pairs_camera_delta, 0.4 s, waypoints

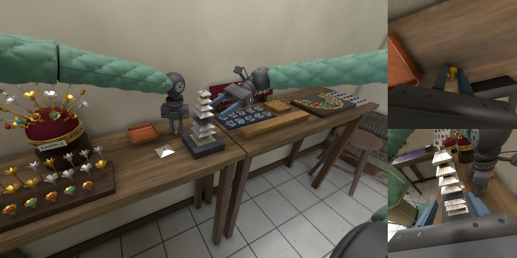R 88 -73 625, -82 57 -9, -43 -50 75, 72. L -76 6 744, 0 83 55, 100 4 -6, 25. Camera 1237, 0 -83 -55

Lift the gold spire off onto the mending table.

R: position x=+0 y=+0 z=+0 | L: position x=+0 y=+3 z=+2 rotation rx=+0.3 ry=+0.0 rz=+0.0 grip=+23
